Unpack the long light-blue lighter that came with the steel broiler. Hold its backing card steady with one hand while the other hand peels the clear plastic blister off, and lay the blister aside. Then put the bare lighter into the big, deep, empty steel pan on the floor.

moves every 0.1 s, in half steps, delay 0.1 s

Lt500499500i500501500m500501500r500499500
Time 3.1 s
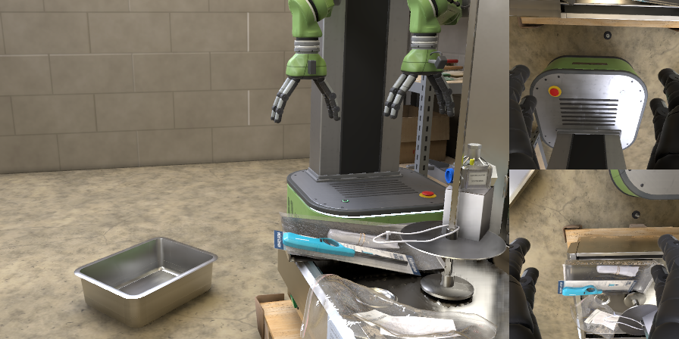C515 R528556581500600500598500521126t518426647i518574647m482574647r482426647e545478654 L597554581500600500402500479126t518574647i518426647m482426647r482574647e635486648

R502496490500496500500t500506500i500494500m500494500r500506500 L493498493498496502500t500495500i500505500m500505500r500495500
R500488474502488502500t500512500i500489500m500489500r500511500 L479496480495488503500i500505500m500505500r500495500
R500480451503476505500t500511500i500489500m500489500r500511500 L463496465491476505500t500496500i500505500m500505500r500495500
R501474433503466505500t500509499i500490499m500490499r500510499 L453496456488466508500t500497500i500504500m500504500r500496500
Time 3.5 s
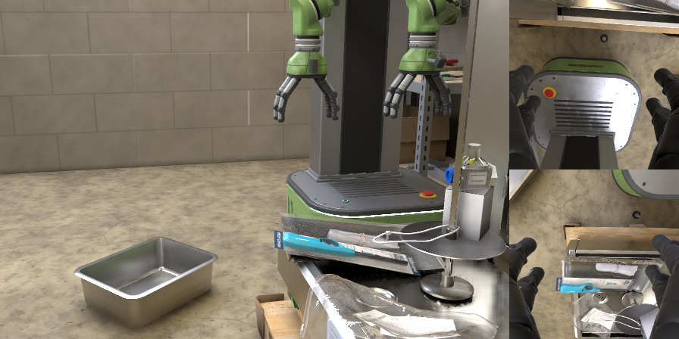C515 R528554577499600501596501527113t518435647i518565647m482565647r482435647e544478652 L594553579499600498404498473122t518569647i518431647m482431647r482569647e634486647

R501470421505456505500t500506500i500489500m500489500r500511500 L442492446486460512500t500497500i500504500m500504500r500496500
R500466415507450505500t500505500i500489500m500489500r500511500 L437492441484454513500t500497500i500504500m500504500r500496500
R501464411507448505500t500505500i500488500m500488500r500512500 L435490439483450515500t500497500i500504500m500504500r500496500
R501464409509448506500t500507500i500489500m500489500r500511500 L436488437485450520500t500497500i500504500m500504500r500496500
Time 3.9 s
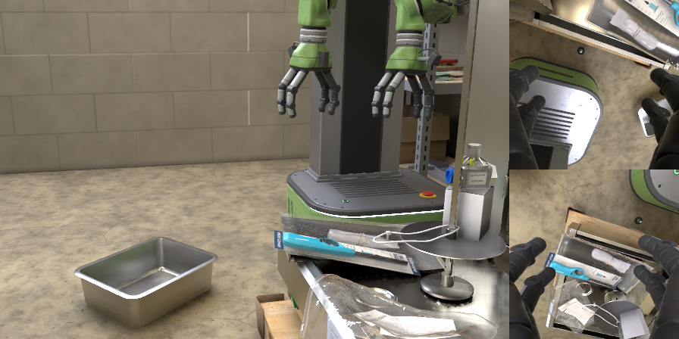C515 R528548561494600504583502555092t518444647i518552647m482552647r482448647e541480637 L582552567494599487416488447112t518565647i518437647m482436647r482563647e629485640

R501462409509448506500t500508500i500496500m500496500r500504500 L438484433484450522500t500497500i500504500m500504500r500496500
R501462409509448506500t500508500i500496500m500496500r500504500 L445482430484450524500t500497500i500504500m500504500r500496500
R501464411510446504500t500508500 L451476427486450526500t500497500i500504500m500504500r500496500
R501464411512448504500i500485499m500485499r500515499 L458470424488452526500t500497500i500504500m500504500r500496500
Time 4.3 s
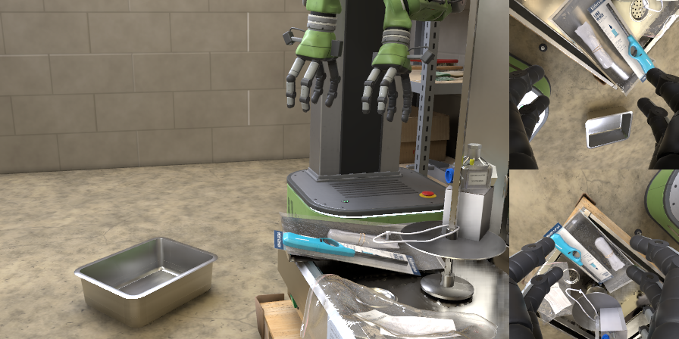C515 R528541542489599508557500582074t518454647i518544647m482544647r482456647e539479617 L569549552486595473443470423103t518561647i518441647m482441647r482559647e623483632

R503462411512448504500t500499500i500499500m500499500r500501500 L466466421488454526500t500497500i500504500m500504500r500496500
R503462411512448504500t500501500i500500499m500500499r500500499 L473464420489454529500t500496500i500504500m500504500r500496500
R501466419512452502500i500506500m500506500r500494500 L478464427491456529500t500496500i500504500m500504500r500496500
R502468427510458502500i500503500m500503500r500497500 L481466434491462527500t500496500i500504500m500504500r500496500
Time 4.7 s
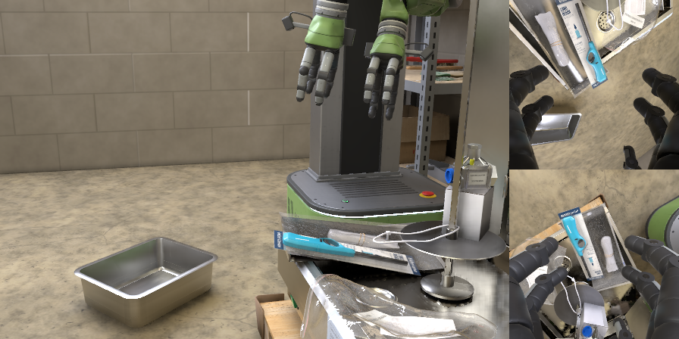C515 R528534524483598512523493597067t518456647i518540646m482540646r482460646e539474596 L562543536480590461477457413094t518556647i518446647m482446647r482554647e619480625

R501474443508468501500 L486474449492472521500t500497500i500504500m500504500r500496500
R501480458506478501500 L490478462493480515500t500497500i500504500m500504500r500495500
R500486476502486500500 L495486479496488510500t500496500i500505500m500505500r500495500
R502492490 L497492491t500496500i500505500m500505500r500495500
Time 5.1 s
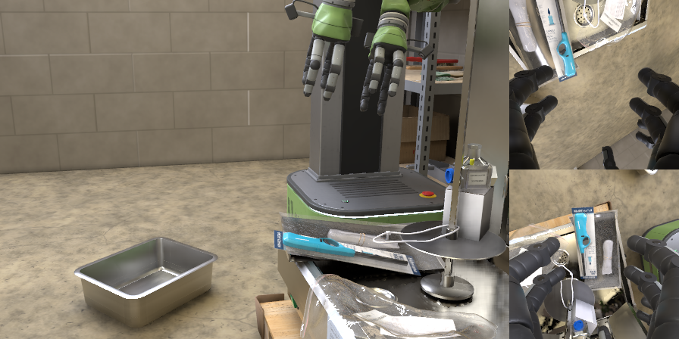C515 R528530512480597514503486599068t518458647i518542646m482542646r482458646e540467582 L559538525476585453500452412085t518552647i518451647m482451647r482549647e616478620

Lt500496500i500505500m500505500r500495500
Lt500497500i500505500m500505500r500495500
Lt500497500i500505500m500505500r500495500
Lt500496500i500505500m500505500r500495500
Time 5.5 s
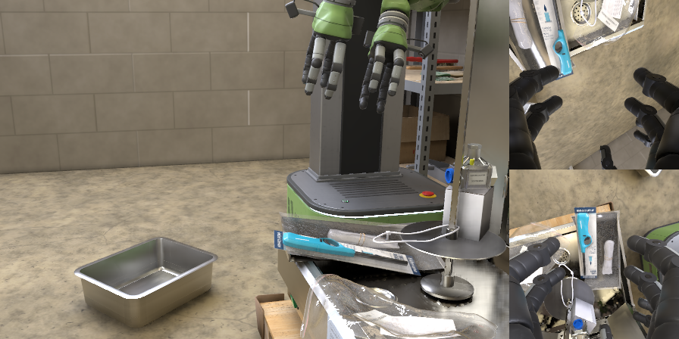C515 R528530512480597513501487599068t518458647i518542646m482542646r482458646e540466581 L559537525476585453502452413075t518548647i518457647m482457647r482543647e616478619

Lt500496500i500505500m500505500r500495500
R502496502 L502498502t500496500i500505500m500505500r500495500
Lt500495500i500505500m500505500r500495500
Lt500495500i500505500m500505500r500495500
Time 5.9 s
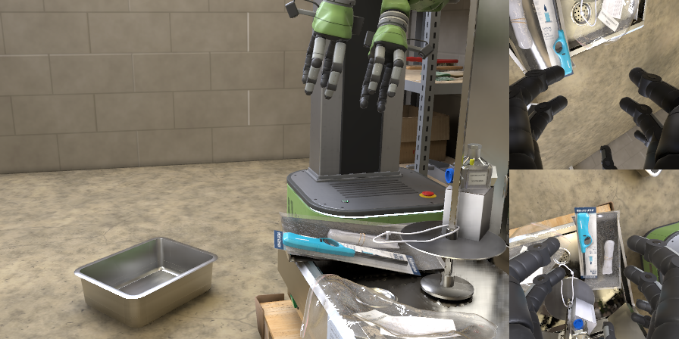C515 R528529512480597513501487599068t518458647i518542646m482542646r482458646e540466581 L559537525476585453501452413064t518543647i518462647m482462647r482537647e616478619

Lt500495500i500505500m500505500r500495500
L502498502t500495500i500505500m500505500r500495500
Lt500495500i500505500m500505500r500495500
R502500502 L502500502t500495500i500505500m500505500r500495500
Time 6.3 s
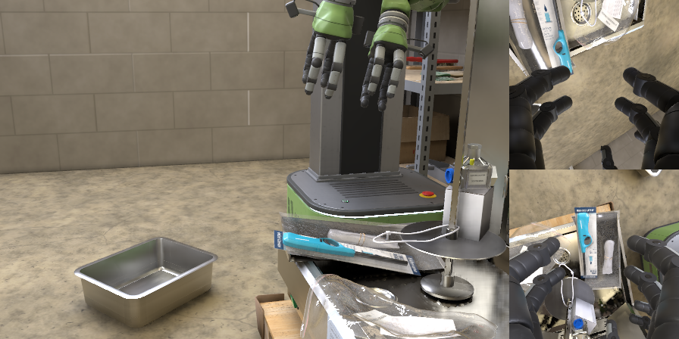C515 R528529512480597513501487599068t518458647i518542646m482542646r482458646e540466581 L559537525476585453501452412052t518536647i518468647m482468647r482532647e616478619

R502508502e500512498 L500506502t500495500i500505500m500505500r500495500e498508498
R502518502e500522498 L500518502t500495500i500506500m500506500r500495500e498520498
R500528502e500532498 L502528500t500494500i500506500m500506500r500495500e498530498
R500536502e500538498 L502536500t500494500i500506500m500506500r500495500e498536498
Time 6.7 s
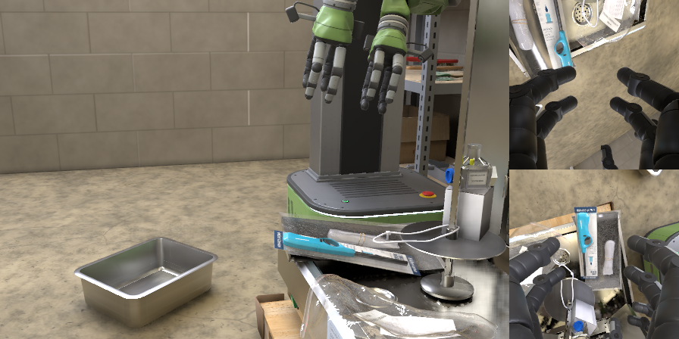C515 R528532512480597513501487599068t518458647i518542646m482542646r482458646e540468581 L559540525476585453501452412039t518530647i518474647m482474647r482526647e616480619

R502544502e501542496 L502544500t500494500i500506500m500506500r500495500e498540498
R502552502e501544496 L500554502t500494500i500506500m500506500r500495500e498542498
R502548502e501542496 L500548502t500494500i500506500m500506500r500494500e498542498
R500542502e500542498 L502542502t500494500i500506500m500506500r500494500e500542498
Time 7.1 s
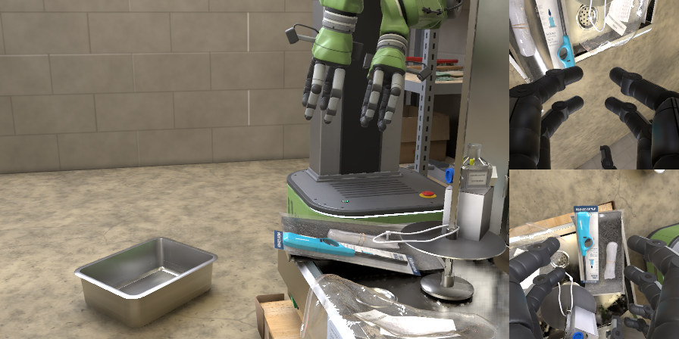C515 R528542512480597513501487599068t518458647i518542646m482542646r482458646e540477581 L559550525476585453501452412024t518522647i518482647m482482647r482520647e616488619

R500538502e500540498 L502538502t500494500i500506500m500506500r500494500e500542498
R500540502e501542496 L502542502t500494500i500506500m500506500r500494500e498542498
R502538502e501542496 L500540502t500494500r500494500e498542498
R502540502e501542496 L502540500t500494500e498542498
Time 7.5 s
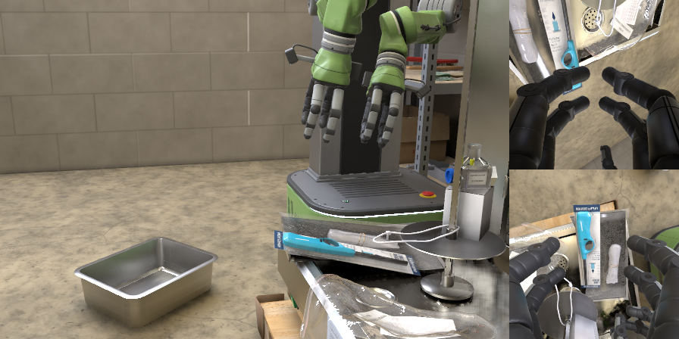C515 R528551512480597513501487599068t518458647i518542646m482542646r482458646e540485581 L559559525476585453501452412010t518514647i518488647m482488647r482513647e616496619

R502540500e501542496 L502538500t500495498i500507497m500507497r500493497e498542498
R500540502e501542496 L502538500t500491496i500514494m500514494r500486494e498542498
R500540500e501542496 L500542502t500500501i500499500m500499500r500501500e498542498
R500540502e500542498 L500542502t500502502e498542498
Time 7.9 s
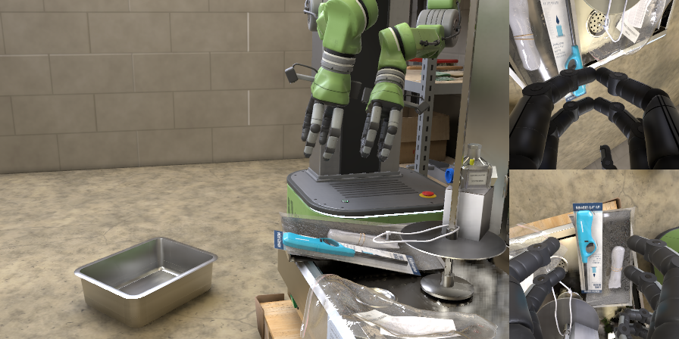C515 R528560512480597513501487599068t518458647i518542646m482542646r482458646e540494581 L559567525476585453501452412000t518508645i518495645m482494645r482506645e616505619

R502542502e501542496 L500542502e498542498
R502540502e500542498 L502540500i500498501e498542498
R502540502e501542496 L502542502e498542498
R500538500e501540496 L502540502e500542498
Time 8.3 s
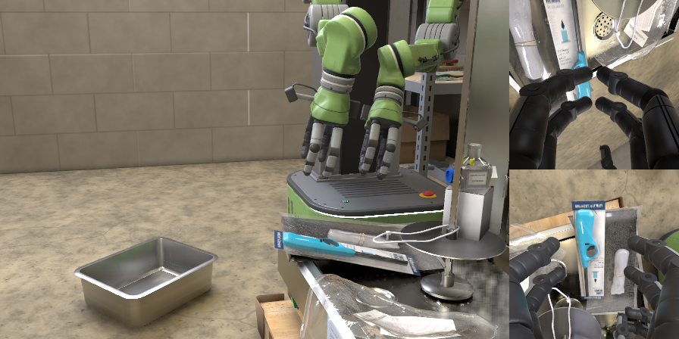C515 R528569512480597513501487599068t518458647i518542646m482542646r482458646e540503581 L559576525476585453501452412003t518510647i518490646m482491646r482509646e616514619

R500540502e501540496 L500540502e498542498
R500540502e500542498 L500538500e498542498
R502542502e500544498 L500542500e498542498
R502540500e501542496 L502540500e500544498
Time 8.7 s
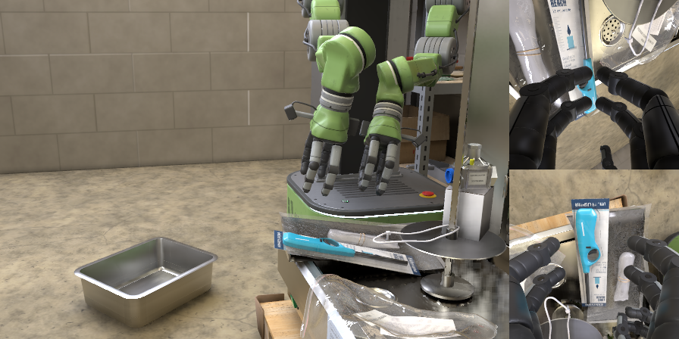C515 R528577512480597513501487599068t518458647i518542646m482542646r482458646e540511581 L559585525476585453501452412003t518510647i518490647m482491646r482509646e616522619

R502542500e501542496 L502544502e500544498
R500540502e500542498 L502540502e500542498
R500540502e500542498 L500540502e498540498
R500534500e500540498 L500534500e498540498
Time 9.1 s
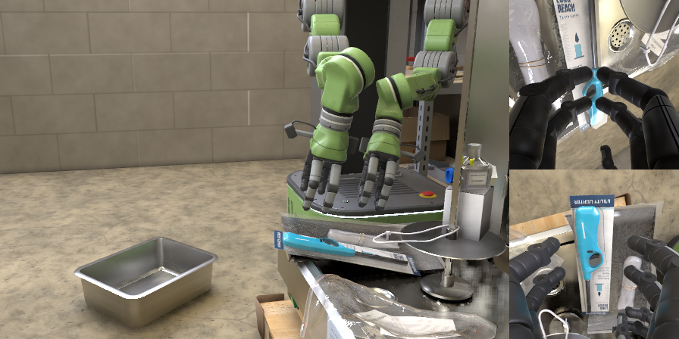C515 R528586512480597513501487599068t518458647i518542646m482542646r482458646e540520581 L559594525476585453501452412003t518510647i518490647m482490646r482509646e616531619

R502528500e500540498 L500528500e500542498
R502518502e500530498 L502518500e500534500
R502508502e500516498 L502510502
R500502502
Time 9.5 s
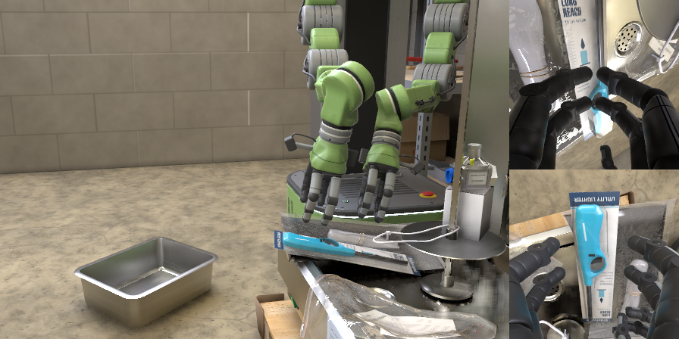C515 R528592512480597513501487599068t518458647i518542646m482542646r482458646e540528581 L559599525476585453501452413003t518510647i518490647m482490646r482509646e616540619

hold
hold
hold
R506514503 L493516493
R510532504 L485536483502500498500
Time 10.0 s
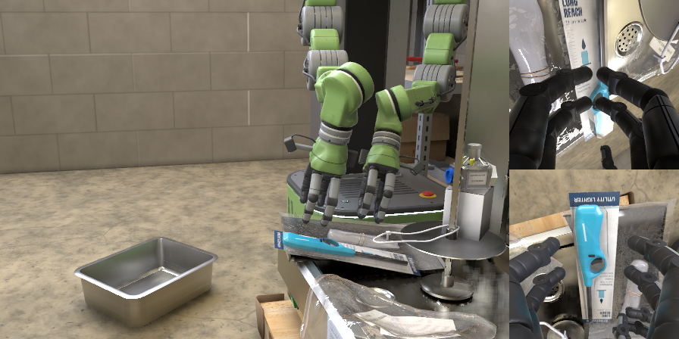C515 R528592512480597513501487599068t518458647i518542646m482542646r482458646e540529581 L559600525476585453501452413003t518510647i518490647m482490646r482509646e616540619

R513550504 L481550481
R513558504 L481554483502502500500
R507554505 L485548491
R501546506t500503500i500497500m500497500r500503500 L490538496
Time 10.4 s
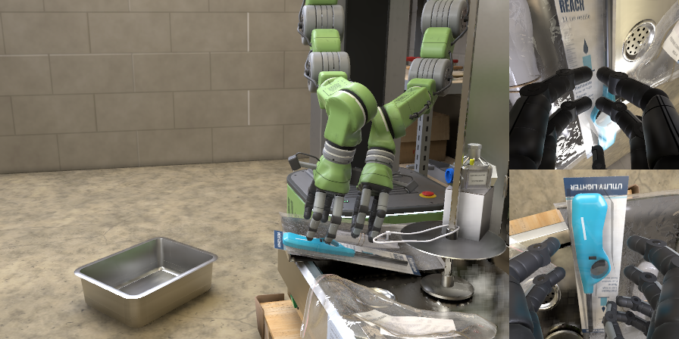C515 R530603513480597514501486599068t518458647i518542646m482542646r482458646e541530581 L555610521476586454500453412003t518510647i518490647m482490646r482510646e611536613

R495534505t500504500i500494500m500494500r500506500 L496526499
R495526505t500514498i500480497m500480497r500520497 L498518500
R497512504t500504500i500495500m500495500r500505500 L500510502
Rt500497500i500505500m500504500r500495500 Lm500499501
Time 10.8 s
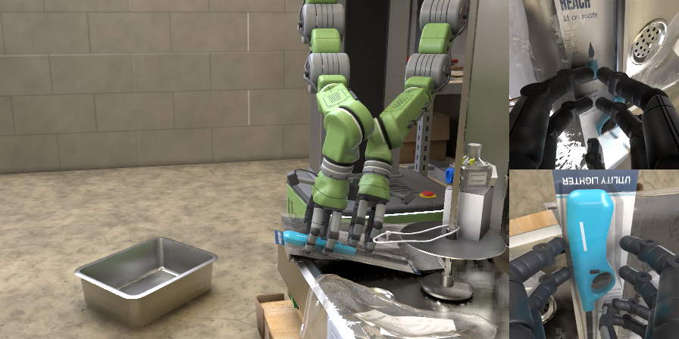C515 R529609513480597513501487599052t518464646i518533646m482535646r482466646e541530580 L554615520475585454500453412001t518510647i518493646m482492645r482510646e609533609

Ri500507501m500505501r500493501 Li500497501
Rt500505500i500493500m500493500r500507500 Lm500497502
Rt500508499i500488499m500488499r500512499
Rt500508499 Li500496502m500496502
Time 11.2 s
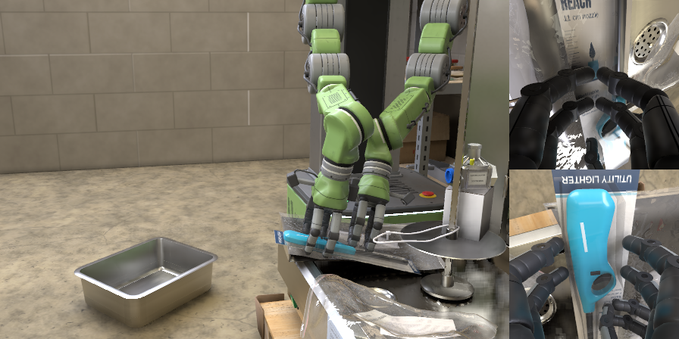C515 R529610513480597513501487599055t518463647i518534647m482536647r482464647e541531581 L554615520475585454500453412001t518510647i518493645m482493645r482510646e609532609

Rt500507499i500492498m500490498r500509498 Li500495502
Rt500508499i500490498m500489498r500510498 Li500495503m500495503
Rt500509498i500489497m500488497r500511498 Li500494503m500494503
Rt500510498i500488497m500486497r500513498 Lm500494503
Rt500511498i500487497m500485497r500514498
Rt500512498i500485497m500484497r500516497 Li500494502m500493502
Rt500513497i500484496m500482496r500517496
R502496500t500514497i500483496m500481496r500518496 L499508504i500493502
R502494500501500504500t500515497i500481495m500479495r500519496 L499510504m500493503
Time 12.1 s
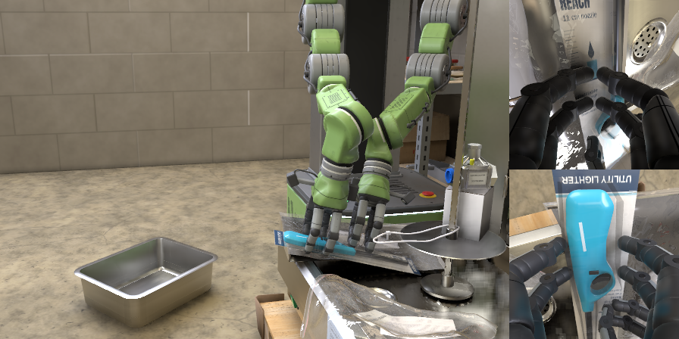C515 R529610514480597512501487599051t518465646i518532646m482534646r482467646e541531581 L554615520475585454501453412002t518510647i518492646m482492646r482510646e609533609

R504490499501500506500i500480495m500478495r500521496 Li500493503m500492503
R506488499501500506500t500516496i500478494m500477494r500522495 L501510504
R504490499501500506500t500517496i500477494m500475494r500523494 L501510504
R504490499501500506500t500518495i500476493m500474493r500525493 Li500493503
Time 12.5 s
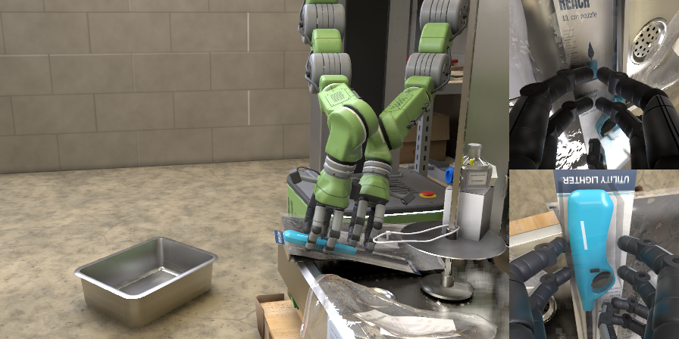C515 R530608513477596513501487599050t518465646i518532646m482534646r482467646e542531581 L554615520475585454501453412002t518510647i518491646m482492646r482509646e609532609

R506488499501500506500t500519495i500474492m500473492r500526492 Li500492503m500491504r500501501
R506486499501500506500t500520495i500473492m500472492r500527492
R508486499499500506500t500521494i500472491m500471491r500529491
R509484497499500508500t500522494i500471491m500470491r500530491
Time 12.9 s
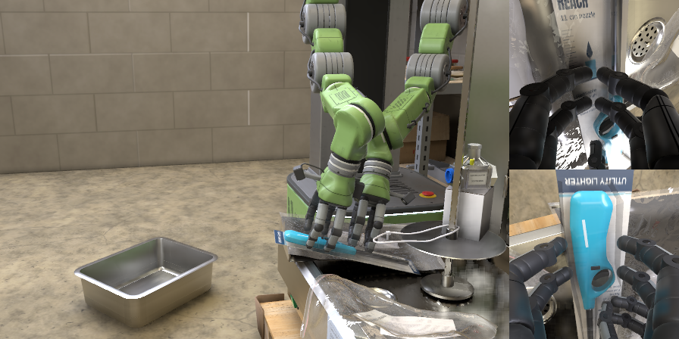C515 R530607513473595513501486599050t518465646i518531646m482533646r482467646e543530580 L554614520475585453501452412004t518510647i518490647m482490647r482509646e609533609

R511482498501498508500t500523494i500470490m500469490r500532490 Lm500493502
R511482498501498506500t500524493i500469489m500467489r500533489 Lr500502502
R509482497500500500500t500525492i500468488r500534488 Li500495502
R507482497499502494500t500526492i500467488m500466488r500536488 L499518508505500495500i500496501m500496501
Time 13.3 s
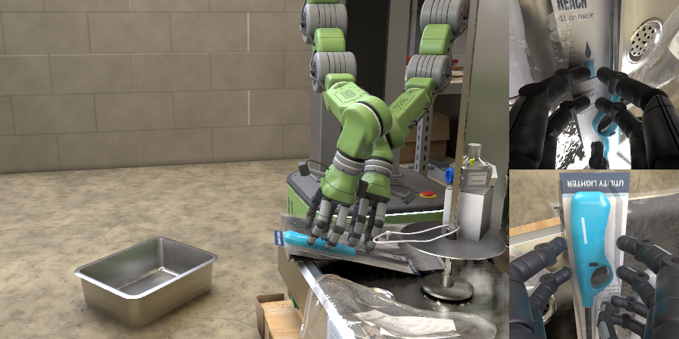C515 R531605513468594513501486599049t519465646i518531646m482533646r482467646e544530580 L554614520474584452502451413005t518510647i518488648m482488648r482509646e610534610

R505482497500502490500t500527492i500466487m500465487r500537487 Li500497501
R500486500500502488500t500528491i500464486m500463486r500538486 L498514502t500500499i500496501m500496501
R496492499500502488500i500463485m500462485r500539485 Li500495502r500499499
R496494499500502490500t500529490i500462484m500461484r500540484
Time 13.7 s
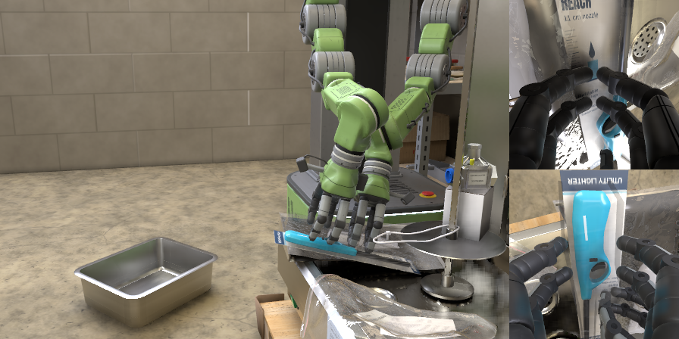C515 R531602513474596513502487599049t519465646i518531646m482533646r482467646e543530580 L554615520475585453501452412003t518510647i518491646m482491646r482510648e609533609

R498496500501500494500t500530490i500461484m500460484r500541484 L501510504i500494503m500493503
R500498500501500496500t500531490i500460483m500459483r500542483
R500498500t500531489i500459482m500458482r500543482 Li500493503
Lm500492504
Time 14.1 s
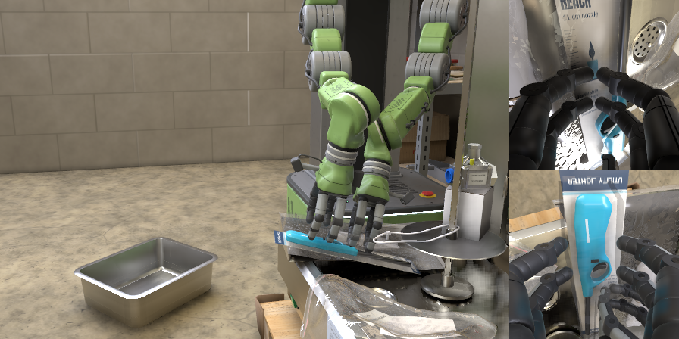C515 R531602513480597513501487599049t519466646i518531646m482533646r482467646e541530580 L554615520476585454501453412002t518510646i518492646m482492646r482509647e608532609

Li500493503
L502504502
L502496502i500492504
L507480507m500492503
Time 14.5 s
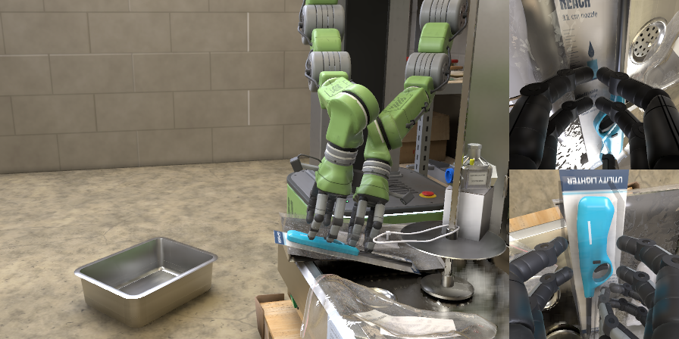C515 R531602513480597513502487599049t519466646i518531646m482533646r482467646e541530580 L554615520476585454501453412003t518510646i518491646m482491646r482509647e608532608

L517462519i500494502
R495494517 L528436529m500497501
R488490537 L535416536500500500500t500502500i500501498m500502498r500502500
R478486561 L540404541502498498500t500507501i500498498m500499498r500508500
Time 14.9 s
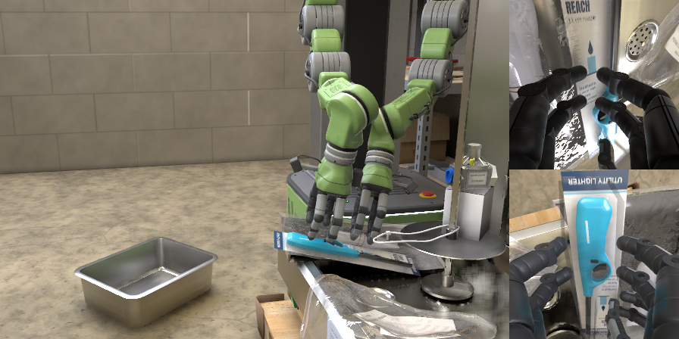C515 R531602513480597513502487599049t519466646i518531646m482533646r482467646e541530581 L556608523476586454501453412009t518510646i518484649m482484649r482509647e613537615

R471482574500500498500 L539400543506496499500t500512501i500493498m500493498r500513500
R467482586 L539396543508494499500t500516500i500487499m500486499r500516500
R465482587500500498500 L538396543511494498500t500517499i500484499m500483499r500518500
R469498574 L537396545511494498500t500517500i500482500m500482500r500518500
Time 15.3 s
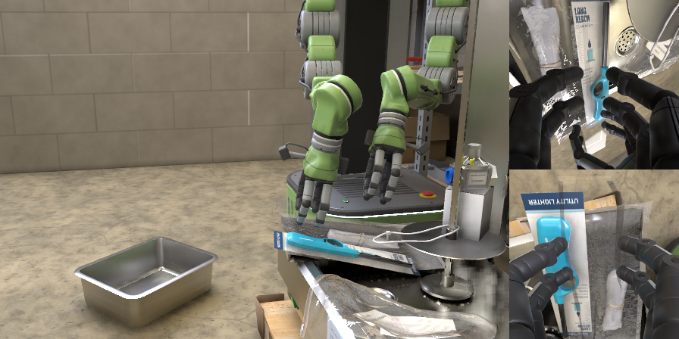C515 R525598527481597513501487599049t519466646i518531646m482533646r482467646e539537597 L564588532477587456503456410027t518522647i518479647m482479647r482521647e619543624

R475518553 L537396545512494498500t500517500i500481500m500482500r500519500
R483530530 L536400540512494498500t500517500i500481500m500482500r500519500
R489530514t499527491i500464486m500463486r500537486 L533408536511494498500t500514500i500485500m500484500r500516500
R495518505t500512497i500484496m500484496r500517496 L527426531509496497500t500509500
